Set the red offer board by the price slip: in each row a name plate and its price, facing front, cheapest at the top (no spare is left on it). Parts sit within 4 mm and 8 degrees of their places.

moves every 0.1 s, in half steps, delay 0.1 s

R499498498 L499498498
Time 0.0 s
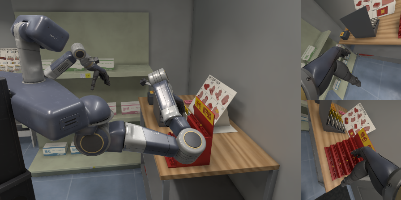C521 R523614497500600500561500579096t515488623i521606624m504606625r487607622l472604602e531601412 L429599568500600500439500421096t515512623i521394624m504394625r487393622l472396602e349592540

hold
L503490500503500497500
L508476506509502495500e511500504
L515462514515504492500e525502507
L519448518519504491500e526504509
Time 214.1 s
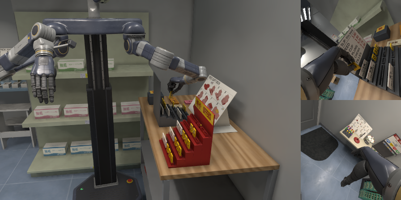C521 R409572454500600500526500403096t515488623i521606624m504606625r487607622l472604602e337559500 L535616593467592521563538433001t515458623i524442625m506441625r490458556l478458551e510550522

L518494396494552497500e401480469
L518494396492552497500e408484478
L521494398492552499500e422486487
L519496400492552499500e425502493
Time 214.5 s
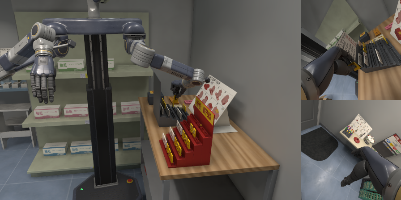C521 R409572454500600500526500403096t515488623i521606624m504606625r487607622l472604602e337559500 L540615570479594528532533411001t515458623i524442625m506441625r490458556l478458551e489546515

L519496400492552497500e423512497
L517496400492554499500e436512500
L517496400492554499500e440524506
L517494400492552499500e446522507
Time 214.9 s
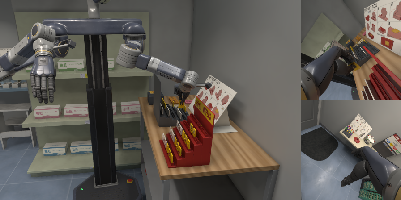C521 R409572454500600500526500403096t515488623i521606624m504606625r487607622l472604602e337560499 L545614548491595528495528404001t515458623i524442625m506441625r490458556l478458551e473547514

L515496402494552499500e460506506
L513496406494552497500
L513494406491552495500e461520510
L512496409491554495500
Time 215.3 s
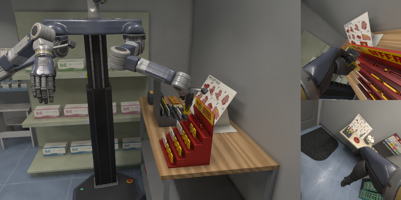C521 R409572454500600500526500403096t515488623i521606624m504606625r487607622l472604602e337560500 L548613525503597525458524413001t515458623i524442625m506441625r490458556l478458551e463550516

L510498413494554497500
L511502421494554497500
L512508431494552497500e475502508
L511518445494552499500e480500506
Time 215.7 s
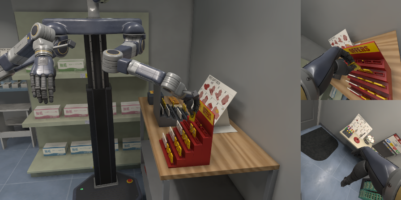C521 R409572454500600500526500403096t515488623i521606624m504606625r487607622l472604602e337559500 L551613505515598517427522435001t515458623i524442625m506441625r490458556l478458551e456554518

L510526459496552500500e479504508
L512532477498548500500e483508508
L509538491498542500500e488506505
L508538503498532500500e496506502
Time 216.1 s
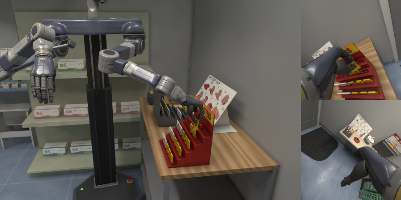C521 R409572454500600500526500403096t515488623i521606624m504606625r487607622l472604602e337559500 L554618495520598508408521467001t515458623i524442625m506441625r490458556l478458551e452554519

L507536505500524500500e498508502
L505530506500514500500
L502522504
L500512504
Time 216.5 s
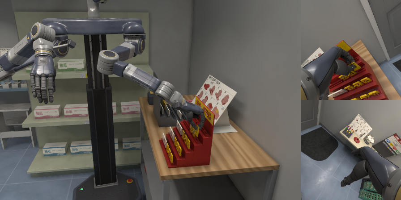C521 R409572454500600500526500403096t515488623i521606624m504606625r487607622l472604602e337559500 L555626494520598504403521485001t515458623i524442625m506441625r490458556l478458551e451555520

hold
hold
L500500502
hold
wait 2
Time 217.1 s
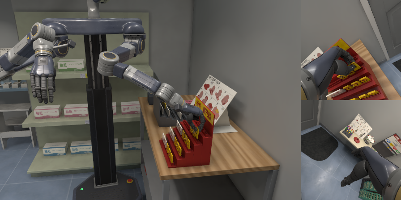C521 R409572454500600500526500403096t515488623i521606624m504606625r487607622l472604602e337559500 L555628494520598503403521485001t515458623i524442625m506441625r490458556l478458551e451557520

hold
L500506502499498494500
L500514502501494490500
L500518502
L502518502500498498500
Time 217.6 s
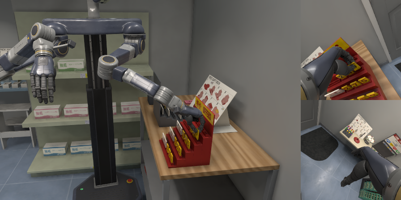C521 R409572454500600500526500403096t515488623i521606624m504606625r487607622l472604602e337559500 L555630494525597505405525483001t515458623i524442625m506441625r490458556l478458551e450563522

L502520502
L500520504
L500514504
hold
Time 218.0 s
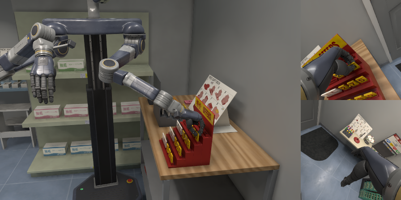C521 R409572454500600500526500403096t515488623i521606624m504606625r487607622l472604602e337559500 L555634494525597504405525482001t515458623i524442625m506441625r490458556l478458551e451566522

hold
L500498502t501494498m500503499
L498498502t500498500i500501500m500501500
L498496502t500501500i500499500m500499500e502496498
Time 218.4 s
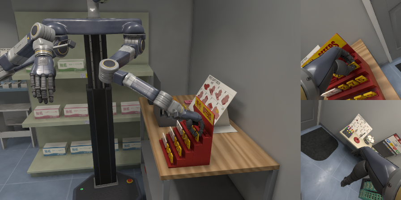C521 R409572454500600500526500403096t515488623i521606624m504606625r487607622l472604602e337559500 L555634494525597504405525482001t515458623i524442625m506441625r490458556l478458551e451566522

Lt500502500i500498500m500498500e502494498
L500496502i500497500m500497500
L500494502t500502500
L498482504500498500500t500504500i500499500m499500500r500501502l500501501
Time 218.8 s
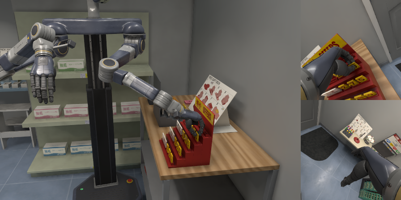C521 R409572454500600500526500403096t515488623i521606624m504606625r487607622l472604602e337559500 L555634494525597505405525482006t515460624i524440625m506438625r490458556l478458551e451565522

L493468509500492500500t500505500m500502500r500503503l500500503
L486462519500482500500r500501506l500501504
L481462530502472502500t500503501m500501500r500501504l501503504e490480499
L476462542502460502500r500500503l501502505e496478496
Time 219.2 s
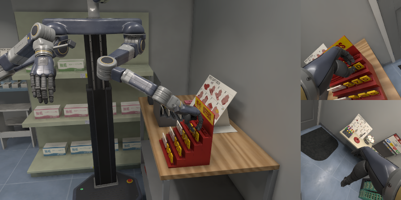C521 R409572454500600500526500403096t515488623i521606624m504606625r487607622l472604602e337559500 L553627497524597507407525473011t515465624i524439625m506440625r490460561l478459555e448562522

L473464553502452502500r500500502e500482496
L472466565504448504500r500500502e507486493
L475470575506446503500r500500502l500500501e513484491
L480476584506444501500m500499500r500500502e517486490
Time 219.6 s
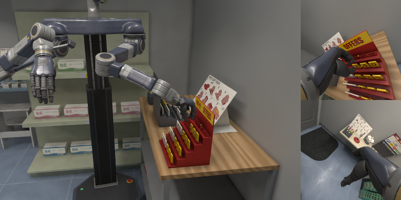C521 R409572454500600500526500403096t515488623i521606624m504606625r487607622l472604602e337559500 L545619511517597518425525439012t515467625i524439625m506440625r490460564l478461559e448557521

L483482594508444501500r500500502e521490490
L485488600508446503500e531496487
L490492605510446503500e537500487
L492496609510444503500e547504486
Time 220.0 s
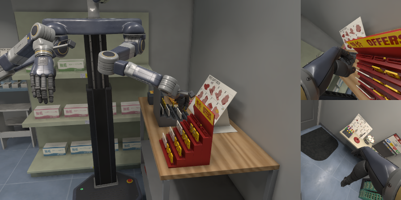C521 R409572454500600500526500403096t515488623i521606624m504606625r487607622l472604602e337559500 L542616530508596528451528418013t515467625i524439625m506439625r490460566l478461559e451556520

L492500611510444503500e557506485
L494504609510446503500e563510486
L494508607508446503500e569516490
L494510605508446501500e576518493
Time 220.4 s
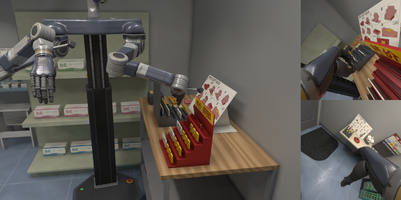C521 R409572454500600500526500403096t515488623i521606624m504606625r487607622l472604602e337560500 L540616553493593535487534407013t515467625i524439625m506439625r490460566l478461559e462557517

L493510603508446501500e584518496
L495512597508446501500e591518502
L492512591506446501500e597518509
L492508583506446499500e596514515
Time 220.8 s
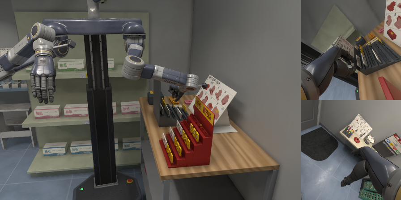C521 R409572454500600500526500403096t515488623i521606624m504606625r487607622l472604602e337560500 L537619575477591534526539412013t515467625i524439625m506439625r490460566l478461559e480560516

L491506577506446499500e599514523
L488506567506446499500e595512529
L486508562506446499500e590514536
L483510554506446501500e586512542
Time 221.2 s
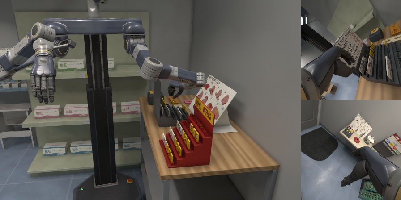C521 R409572454500600500526500403096t515488623i521606624m504606625r487607622l472604602e337559500 L535620590465590526559543431013t515467625i524439625m506439625r490460566l478461559e501563521

L482514548506446501500e581512547
L478518542508446503500e579508553
L475524536509446507500e582496559
L473528531509448509500e585486568
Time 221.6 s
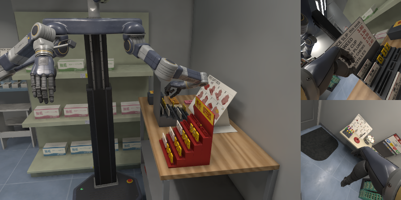C521 R409572454500600500526500403096t515488623i521606624m504606625r487607622l472604602e337559500 L530624599454588514580548463013t515467625i524439625m506439625r490460566l478461559e519566531

L472532527507448509500e573496574
L474534523507452509500e555514571
L476534520505458510500e542524568
L479530516503468510500e534512559
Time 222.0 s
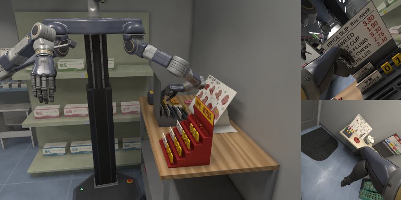C521 R409572454500600500526500403096t515488623i521606624m504606625r487607622l472604602e337560500 L524632604444583498583556501013t515467625i524439625m506439625r490460566l478461559e537567550

L483528512501476506500e529506554
L491524507500486502500e517504535
L494520503500494500500e506508518
L496512502500498500500e501506508
